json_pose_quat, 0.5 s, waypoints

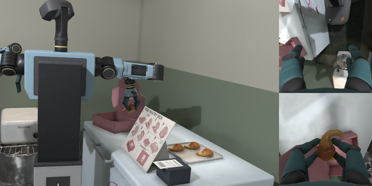R 405 -455 167, 4 -14 -99, -17 97 -15, 26, tips 19 -21 131, 19 22 131, -19 21 131, -19 -23 131. L 333 169 308, -1 -38 -92, 2 92 -38, 112, tips 19 66 131, 19 -66 131, -19 -66 131, -19 66 131. Base. Camera -1507 -7 612, 95 -25 -17, -24 -97 6
{"right": {"position": [0.405, -0.455, 0.167], "rotation": [0.014, -0.088, 0.993, -0.074], "gripper": 0.026, "thumb": [0.019, -0.021, 0.131], "index": [0.019, 0.022, 0.131], "middle": [-0.019, 0.021, 0.131], "ring": [-0.019, -0.023, 0.131]}, "left": {"position": [0.333, 0.169, 0.308], "rotation": [0.002, -0.011, -0.981, 0.196], "gripper": 0.112, "thumb": [0.019, 0.066, 0.131], "index": [0.019, -0.066, 0.131], "middle": [-0.019, -0.066, 0.131], "ring": [-0.019, 0.066, 0.131]}, "base": [0.000, 0.000, 0.000]}

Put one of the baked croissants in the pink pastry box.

{"right": {"position": [0.503, -0.430, 0.122], "rotation": [0.019, -0.243, 0.966, -0.083], "gripper": 0.023, "thumb": [0.019, -0.019, 0.131], "index": [0.019, 0.020, 0.131], "middle": [-0.019, 0.019, 0.131], "ring": [-0.019, -0.020, 0.131]}, "left": {"rotation": [0.003, -0.011, -0.980, 0.196]}}
